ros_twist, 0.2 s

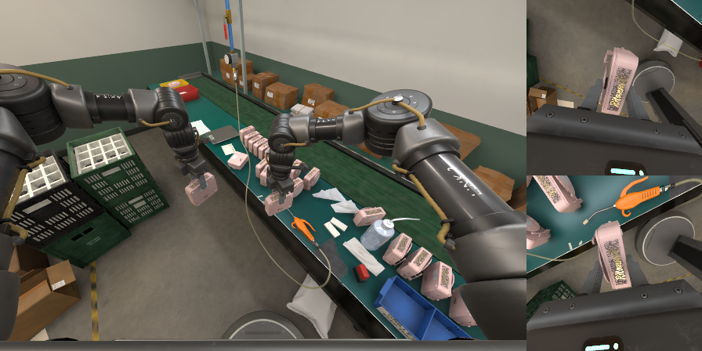R 546 -58 202, 0 0 -100, -89 -45 0, 41. L 563 236 264, 0 0 -100, -61 -79 0, 41. Base. Head 0 46. Camera 133 0 744, 70 0 -72, 0 -100 0

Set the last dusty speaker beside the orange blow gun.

right_twist: {linear: {x: 0.007, y: -0.025, z: -0.003}, angular: {x: 0.00, y: 0.00, z: 0.00}}
right_gripper: {position: 0.035}
left_twist: {linear: {x: 0.000, y: 0.000, z: 0.000}, angular: {x: 0.00, y: 0.00, z: 0.00}}
left_gripper: {position: 0.035}
cmd_vel: {linear: {x: -0.002, y: 0.000}, angular: {z: 0.00}}
head: {pan: 0.00, tilt: 0.00}
